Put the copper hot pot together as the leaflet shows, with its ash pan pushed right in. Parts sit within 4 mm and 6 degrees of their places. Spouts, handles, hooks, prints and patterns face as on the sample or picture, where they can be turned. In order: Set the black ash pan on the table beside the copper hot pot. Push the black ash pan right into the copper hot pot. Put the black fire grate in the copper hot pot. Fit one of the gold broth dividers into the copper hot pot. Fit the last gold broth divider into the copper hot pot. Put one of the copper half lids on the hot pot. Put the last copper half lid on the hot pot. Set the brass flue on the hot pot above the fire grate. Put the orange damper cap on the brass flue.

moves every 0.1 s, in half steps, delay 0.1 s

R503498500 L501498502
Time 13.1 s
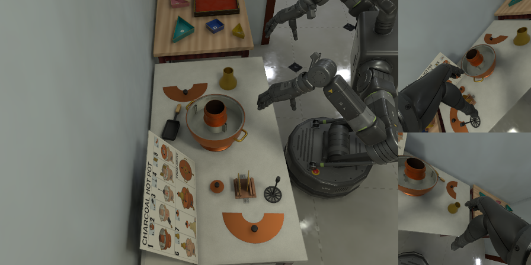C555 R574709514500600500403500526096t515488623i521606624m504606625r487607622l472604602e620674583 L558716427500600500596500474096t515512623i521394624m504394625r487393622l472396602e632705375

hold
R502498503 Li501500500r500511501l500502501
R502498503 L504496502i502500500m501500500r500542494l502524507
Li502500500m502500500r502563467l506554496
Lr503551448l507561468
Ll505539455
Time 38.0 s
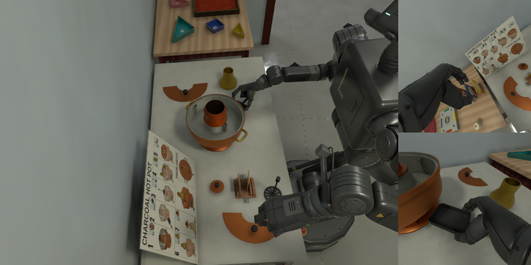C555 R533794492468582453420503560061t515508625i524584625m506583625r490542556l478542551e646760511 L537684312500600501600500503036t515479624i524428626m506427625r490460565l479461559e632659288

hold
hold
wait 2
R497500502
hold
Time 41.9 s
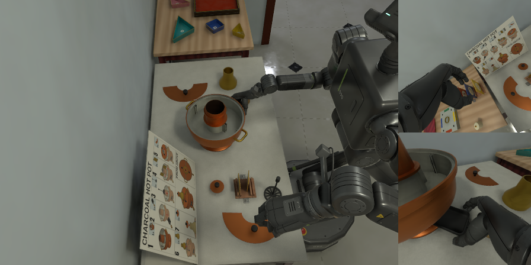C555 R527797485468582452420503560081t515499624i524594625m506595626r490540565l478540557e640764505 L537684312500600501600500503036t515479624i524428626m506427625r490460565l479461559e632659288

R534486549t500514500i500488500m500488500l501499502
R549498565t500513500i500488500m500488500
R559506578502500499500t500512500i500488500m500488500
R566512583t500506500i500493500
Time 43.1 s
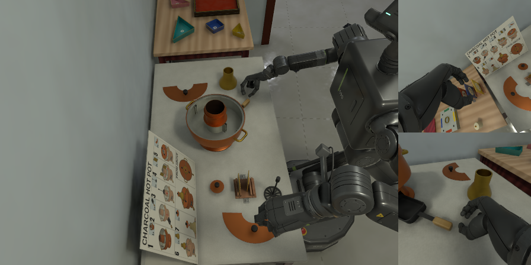C555 R544799515469583454420504560029t515527623i523570625m506571625r490540566l479539559e656746526 L537684312500600501600500503036t515479624i524428626m506427625r490460565l479461559e631659288

hold
Ri500501500
hold
R497500500
R496500495
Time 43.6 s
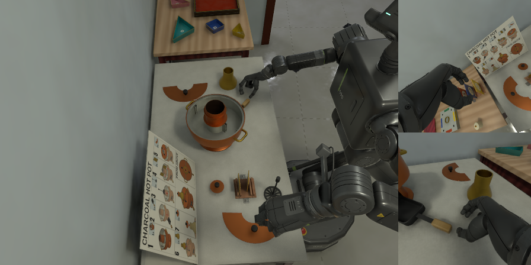C555 R543799516469583454420504560036t515522624i524572625m506572625r490540566l479539560e655746526 L537684312500600501600500503036t515479624i524428626m506427625r490460565l479461559e631659288

R494500489
R490500485498498501500
R486500483
R482500481500500500500
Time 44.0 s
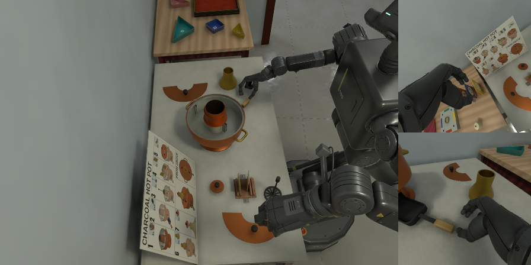C555 R542799513469583453420504560036t515522624i524572625m506572625r490540566l479539560e654748525 L537684312500600501600500503036t515479624i524428626m506427625r490460565l479461559e631659288

R479500476
R474500470
R467500465
R466500463e468524482
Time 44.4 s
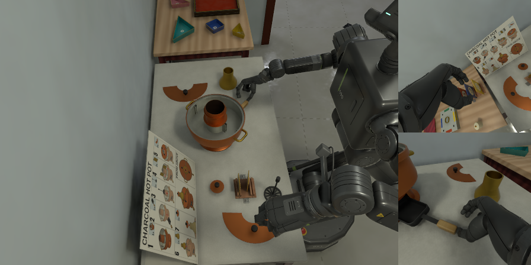C555 R538799508469583453420504560036t514521624i524572625m506572625r490540566l479539560e650753521 L537684312500600501600500503036t515479624i524428626m506427625r490460565l479461559e631659288

R466498463e467522480
R466498463t501500501
R466498463
R471500470
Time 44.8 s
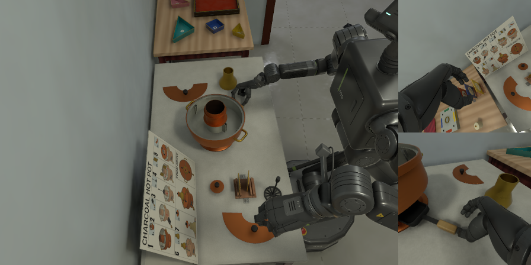C555 R530799499469583453420504560036t514521625i524572625m506572625r490540566l479539560e643758516 L537684312500600501600500503036t515479624i524428626m506427625r490460565l479461559e632659288

R477500477
R485500484
R488500489t501500500
R490500490t502500500
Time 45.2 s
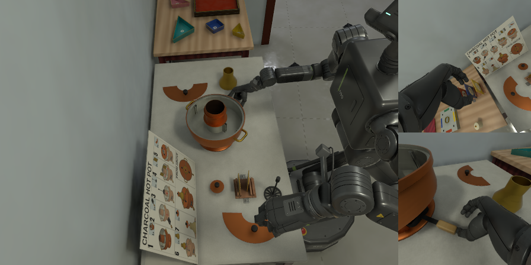C555 R527799496469583453420504560036t514521625i524572625m506572625r490540566l479539560e640760513 L537684312500600501600500503036t515479624i524428626m506427625r490460565l479461559e632659288

R491500492
R492500493
hold
hold
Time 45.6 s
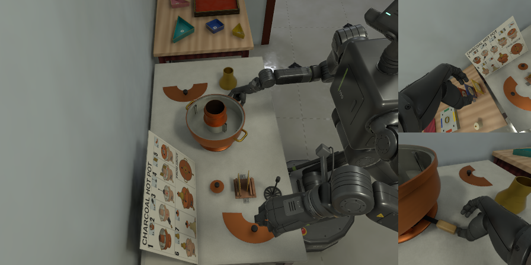C555 R525799494469583453420504560036t515521625i524572625m506572625r490540566l479539560e638761512 L537684312500600501600500503036t515479624i524428626m506427625r490460565l479461559e632659288

Rt502500499
hold
R498500501
R503492508
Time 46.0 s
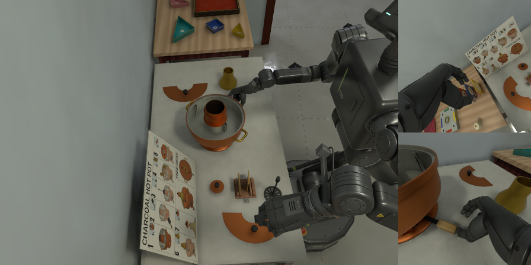C555 R525799494469583453420504560036t515521624i524572625m506572625r490540566l479539560e638761512 L537684312500600501600500503036t515479624i524428626m506427625r490460565l479461559e632659288

R508482514t501501500i500498500m500498500
R510470515502496499500t500504500l500500499
R508458514502492499500t501518496i499491498m500492497r500501498l500500498
R506434513505486496500t499500500i500500501m501500500r500501500l501500500
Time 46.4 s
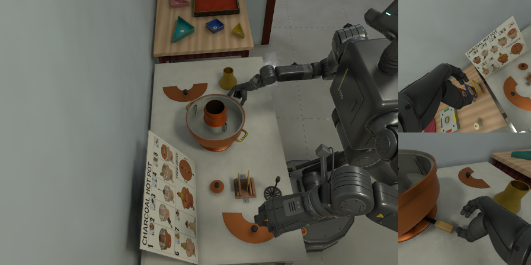C555 R527793496470583453418503558027t516527623i523569625m506569624r490540566l478539559e640758517 L537684312500600501600500503036t515479624i524428626m506427625r490460565l479461559e632659288

R503412510506480495500t500511498i499494499m500494499r500500499l501500499
R502394506509474495500t499492502i501504501m500504502r500500501l500500501
R502386503509470495500
R504382492511466494500m500504501l500500501
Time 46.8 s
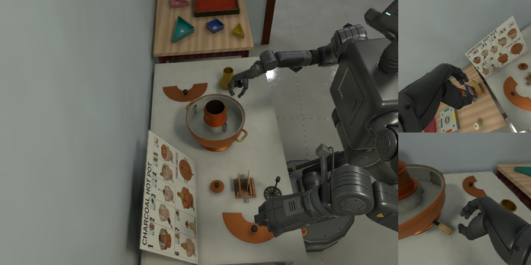C555 R529770498483587454409503541029t515526624i524570625m506570625r490540566l478539559e634748532 L537684312500600501600500503036t515479624i524428626m506427625r490460565l479461559e632659288

R507386479512464496500
R510394464513462497500
R514408450513462497500
R518426432513460497500
